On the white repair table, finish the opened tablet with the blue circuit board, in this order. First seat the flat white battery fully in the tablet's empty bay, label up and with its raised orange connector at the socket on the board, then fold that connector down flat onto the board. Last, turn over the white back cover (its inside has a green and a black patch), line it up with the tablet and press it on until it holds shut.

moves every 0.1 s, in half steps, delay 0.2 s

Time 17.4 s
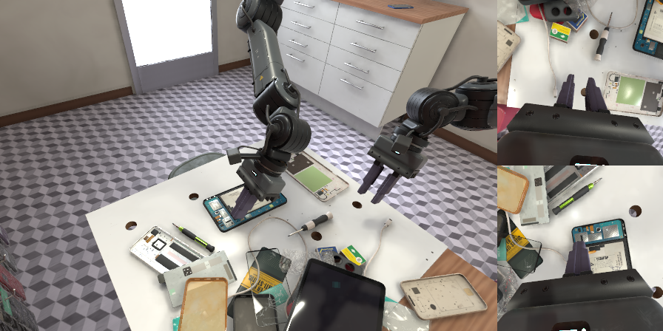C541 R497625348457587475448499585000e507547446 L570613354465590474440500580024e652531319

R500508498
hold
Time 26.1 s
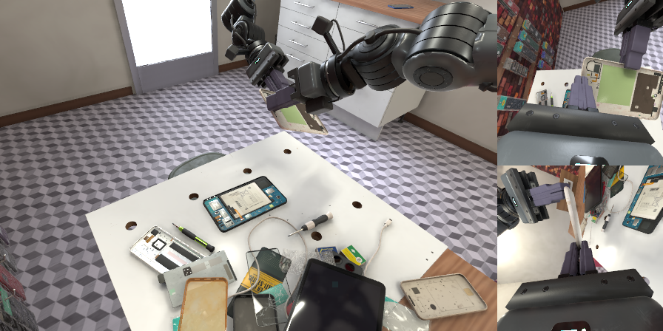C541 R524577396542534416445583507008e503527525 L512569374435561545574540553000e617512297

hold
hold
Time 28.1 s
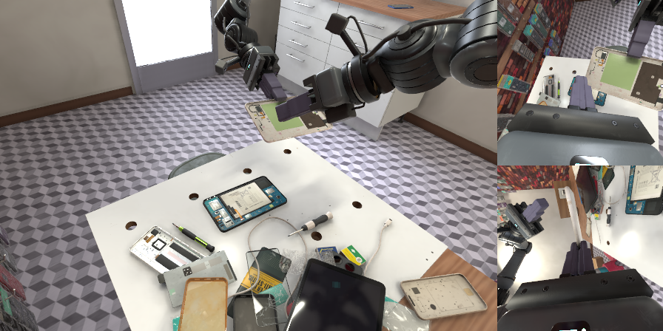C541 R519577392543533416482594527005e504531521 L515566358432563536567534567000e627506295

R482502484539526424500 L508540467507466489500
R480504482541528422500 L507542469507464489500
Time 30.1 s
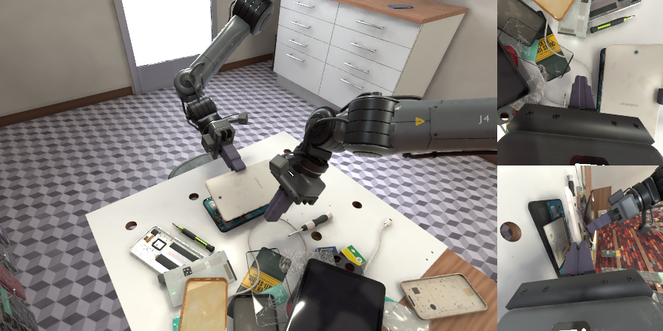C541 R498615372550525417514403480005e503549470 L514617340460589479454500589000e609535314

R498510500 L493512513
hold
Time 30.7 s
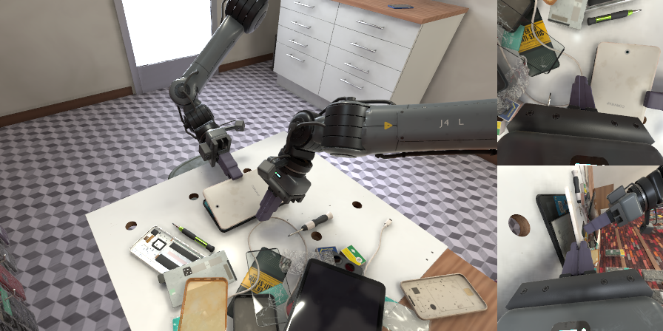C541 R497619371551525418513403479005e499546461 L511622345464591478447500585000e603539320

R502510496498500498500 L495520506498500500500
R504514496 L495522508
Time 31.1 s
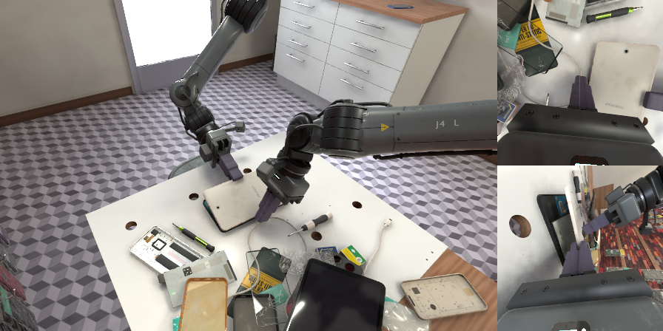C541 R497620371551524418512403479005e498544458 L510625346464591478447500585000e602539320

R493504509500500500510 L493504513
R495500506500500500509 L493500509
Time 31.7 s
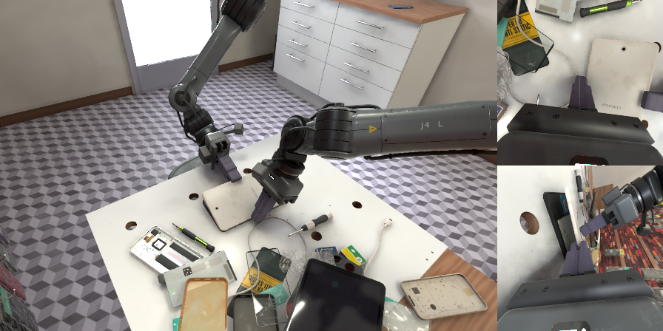C541 R496622372551523417512403480007e497542452 L508627348464591477447500585000e600540323

R502504500513498507500e520526557 L500500502
R497506508517500512500
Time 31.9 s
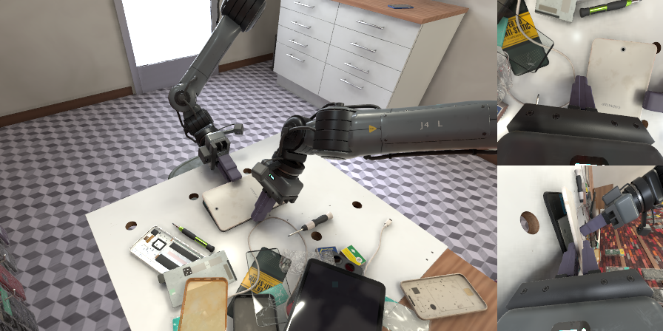C541 R496622372551523417512403480014e497542452 L508627348464591477447500585000e599540323

R493508509521500514500 L500502504
R493508509523500515500
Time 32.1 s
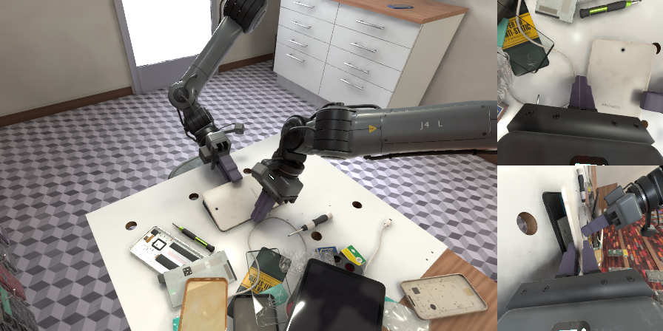C541 R497622372551529419515404475014e499545458 L508627348464590477447500585000e599541323

R495508506523500515500 L498500504
R495508508521502512500
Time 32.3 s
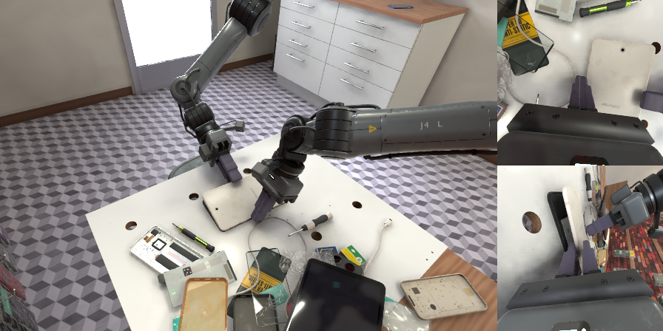C541 R496623373549538422520407468014e502548465 L508627349464591477447500585000e599541323

R495506508517502510500 L498500502
R495506508511500507500 L498500502
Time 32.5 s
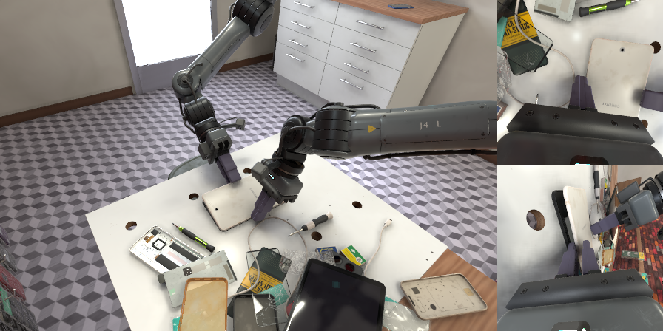C541 R495624373547547425525412460014e504550470 L508627349464591477447500585000e599541323

R495506508
R493502513 L498492500
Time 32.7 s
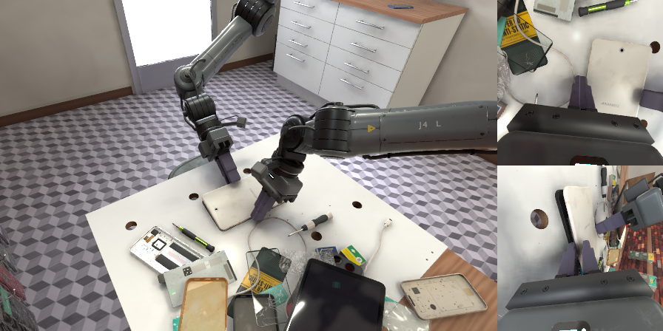C541 R495625374544554428528416454014e506551472 L508627349464591477447501585000e599541323

R488494519 L500478498
R483482526502500500500 L498472504
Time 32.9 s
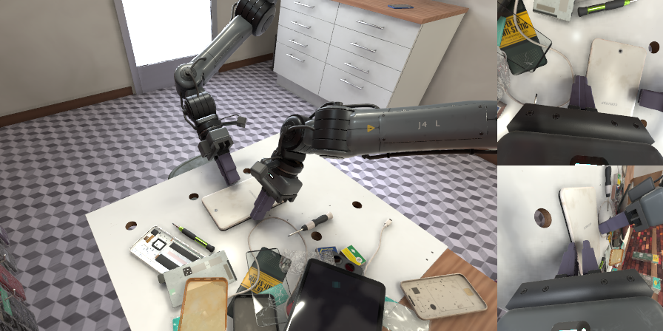C541 R494626375544556430529417452014e505550473 L508627349464591477447500585000e599541323

R478470534504500502500 L486480521
R476464540506500505516 L474492539
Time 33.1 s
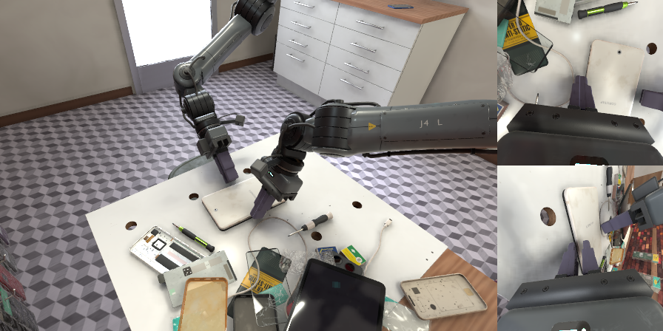C541 R493625377544556430529417452014e505550474 L508625349464590477447500585000e600541322

R478460540508500505500 L464502552
R480462532506500503526 L465508548
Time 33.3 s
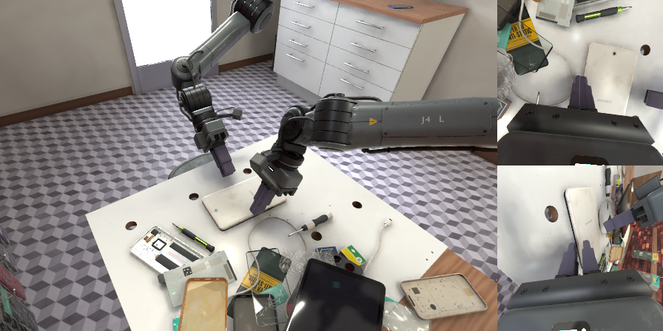C541 R491622380543558430530418451014e504550479 L507623351464591477448500585000e599541323

R485470525 L472512535
R488478517 L484514520
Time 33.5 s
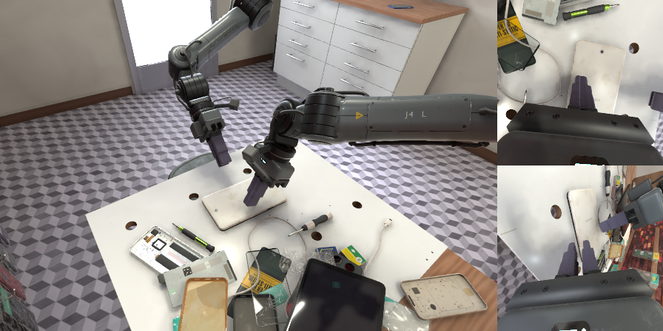C541 R488617385542561432532421448014e504549484 L503623357464591478448500585000e595542327

R495486510 L495514510
R497494506 L500512502
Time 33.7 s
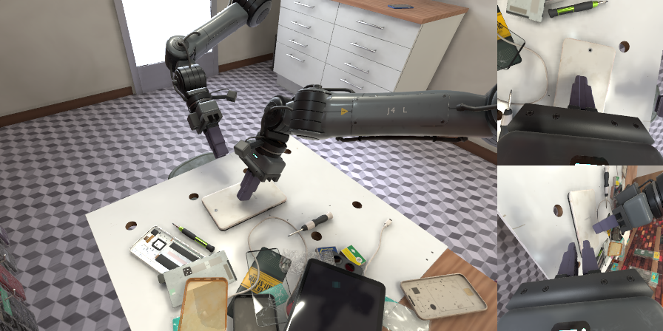C541 R486614388541561433532421448014e503548487 L499624361464591477447500585000e591543331

hold
L500504500
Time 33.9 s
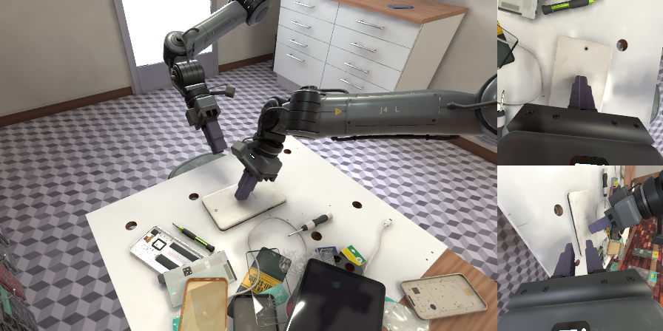C541 R485612390541561433532421448031e503547488 L499626362464591477447500585000e589543332

hold
hold
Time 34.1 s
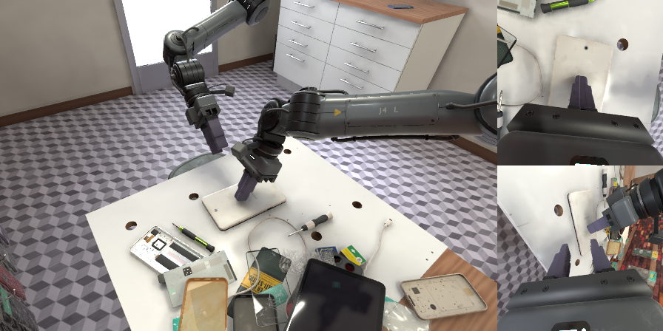C541 R485612390542561433532421448040e503547488 L499626362464590477447500585000e589543332

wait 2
L502506500
L502512500
L502518500
L502522500
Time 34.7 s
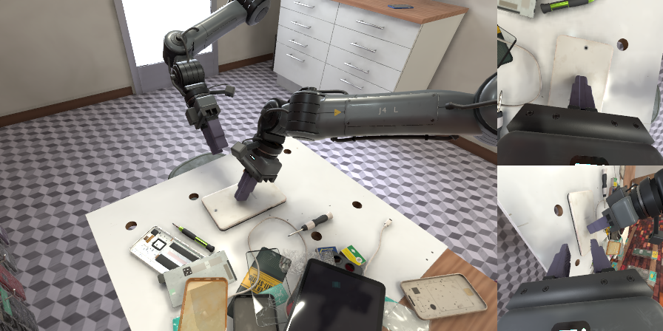C541 R485612390542561433532421448040e503547488 L499626362464590477447500585000e589543332

L502524500
L502524500
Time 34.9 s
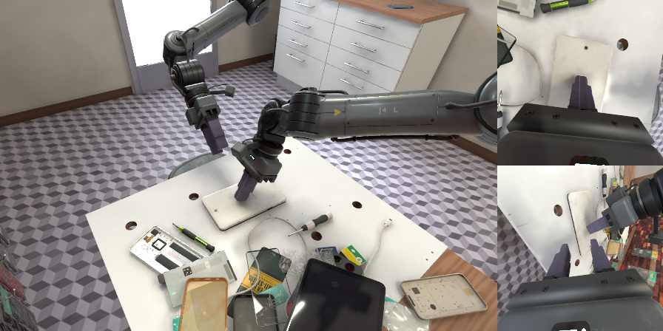C541 R485612390542561433532421448040e503547488 L499626362464590477447500585000e589543332

hold
hold
L502506500
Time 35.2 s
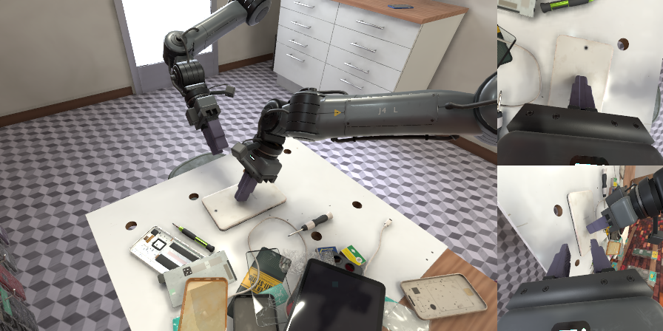C541 R485612389542561433532421448040e503547488 L499627362464590477447500585000e589543332

L502488500502500500510
L506458505
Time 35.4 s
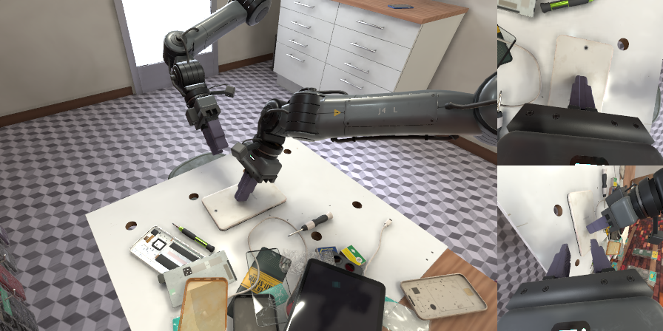C541 R485612389542561433532421448040e503547488 L499627362464590477447500585000e589543332

L510432505500500500531
L513420507
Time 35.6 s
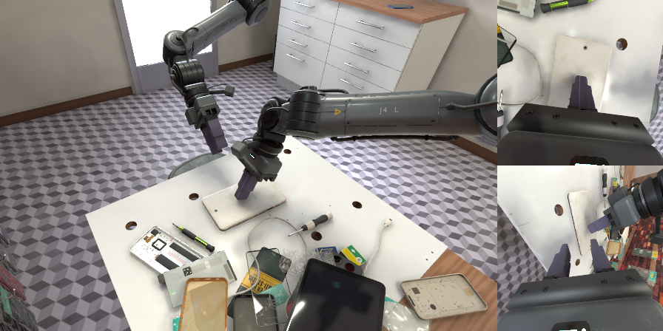C541 R485612390542561433532421448040e503547488 L499624362464591478447500585000e589543332

L517416510500500500540
L517426510500500500529
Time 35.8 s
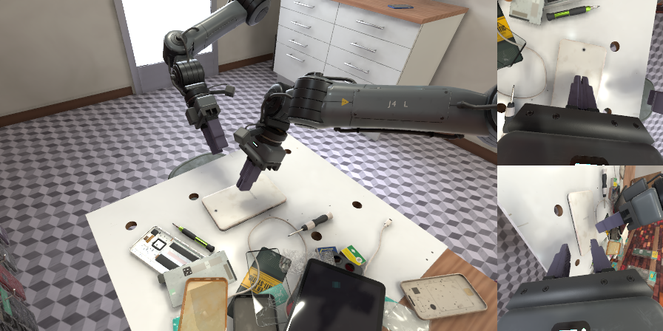C541 R485612390542561433532421448040e503547488 L500616363464591478448500585009e592544331

L513442507
L508468505
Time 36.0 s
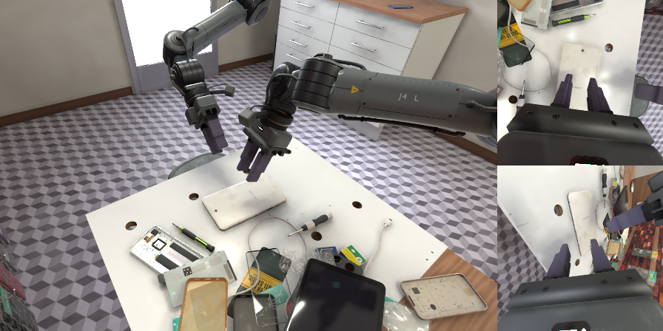C541 R485612390542561433532421448040e503547488 L502606364464591478448499585038e595546333

L502490502
hold
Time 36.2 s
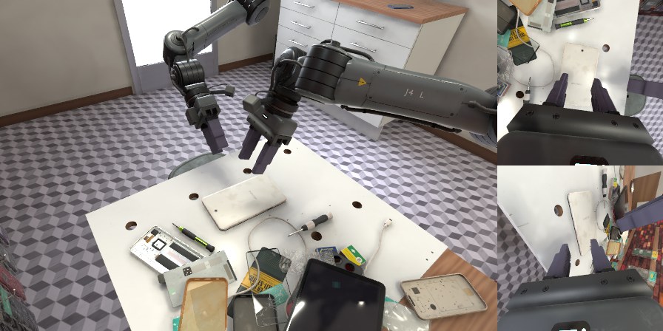C541 R485612390542561433532421448040e503547488 L504601365464591478448499585045e598549337

hold
hold
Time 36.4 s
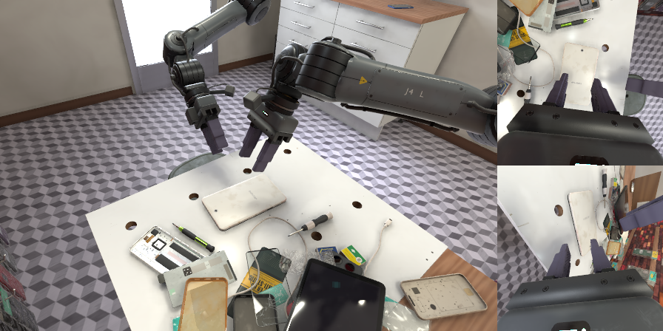C541 R485612390542561433532421448040e503547488 L504600365464591478448500585045e598550339

R500500500
hold
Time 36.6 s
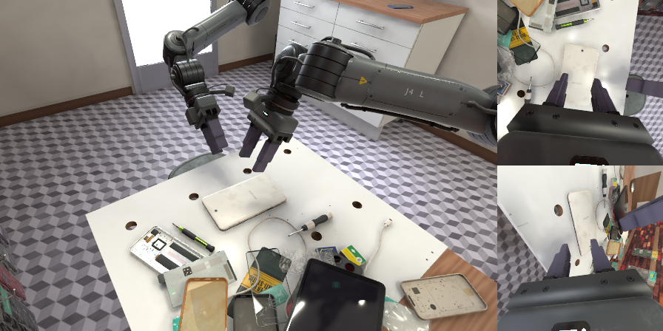C541 R485612390542561433532421448040e503547488 L504601365464591478448500585045e598550339

hold
hold
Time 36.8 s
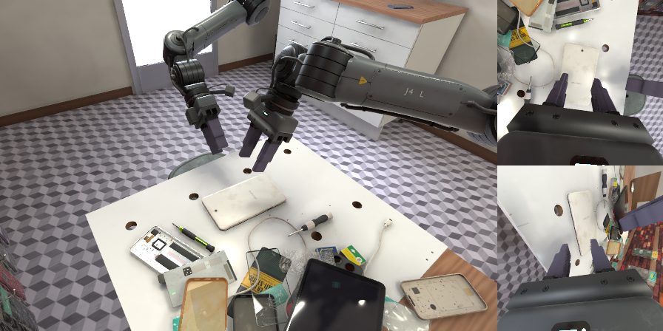C541 R485612390542561433532421448040e503547488 L504601365464591478448500585045e598550339

hold
hold
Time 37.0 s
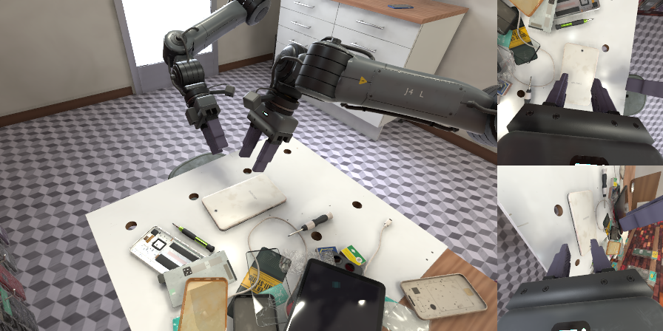C541 R485612390542561433532421448040e503547488 L504601365464591478448500585045e598550339

hold
hold
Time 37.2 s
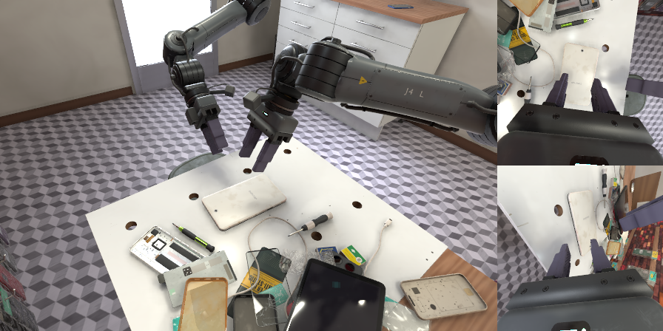C541 R485612390542561433532421448040e503547488 L504601365464591478448500585045e598550339

done
